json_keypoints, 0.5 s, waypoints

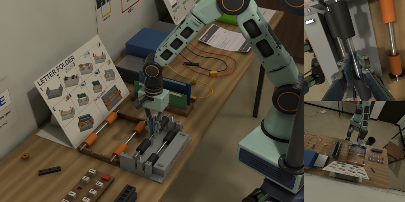R 420 219 100, 0 1 -100, 96 27 0, 11. Base. Camera -442 1146 1150, 56 -59 -58, -73 -68 0
{"arm": {"points": [420.1, 217.8, 220.0, 404.7, 214.7, 100.0, 434.6, 222.9, 100.0]}, "base": [0.0, 0.0, 0.000]}

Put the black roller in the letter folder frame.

{"arm": {"points": [419.6, 217.6, 198.3, 409.8, 216.0, 78.3, 429.1, 221.3, 78.3]}}
